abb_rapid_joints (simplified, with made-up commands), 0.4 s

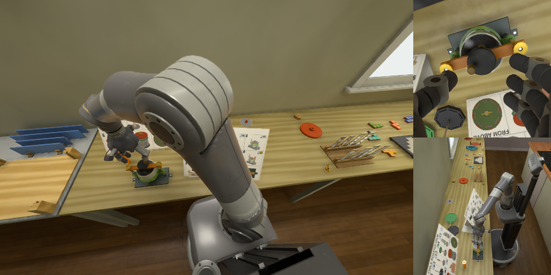R joints -51 18 -8 103 -16 69 -38, 428 363 260, 1 0 -100, 48 88 1, 66, tips 0 -45 176, 30 43 178, 0 44 178, -30 44 178. Torso joints 860. Base. Head -16 52. Camera 13 136 825, 60 -17 -78, -28 -96 0
MoveAbsJ [-51.4,18.1,-8.1,102.9,-16.2,69.1,-38.4], v10, fine, tool0;
g_MoveTo 65.7;
Set_thumb [0.0,-45.4,175.7];
Set_index [30.3,43.1,177.9];
Set_middle [0.0,43.6,178.1];
Set_ring [-30.3,43.6,178.0];
Set_torso [860.4];
Set_base [0.0,0.0,0.0];
Set_head [-16.1,51.5];

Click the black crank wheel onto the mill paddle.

Stop;
